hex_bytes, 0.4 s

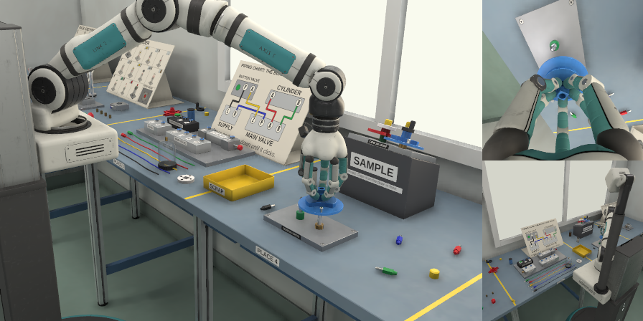R 190 483 1131, 0 100 -1, 85 -1 -53, 18, tips 0 -16 147, 15 -5 146, 10 14 147, -10 15 147, -17 -5 147. Base. Camera 590, 0 34 94, 100 -1 0

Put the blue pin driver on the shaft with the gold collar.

81F7EC83080C7D77FFFB0800800800800800800800800800800800800800800800800800800
